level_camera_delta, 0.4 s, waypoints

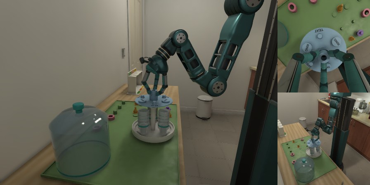R 67 205 682, -10 99 13, 95 6 29, 25, tips 0 -21 152, 18 11 152, -18 10 152. Base. Camera 421, 0 30 96, 100 1 0

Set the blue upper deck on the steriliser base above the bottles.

R501510500501500501485t500515493i483490490m518489489 B500500500
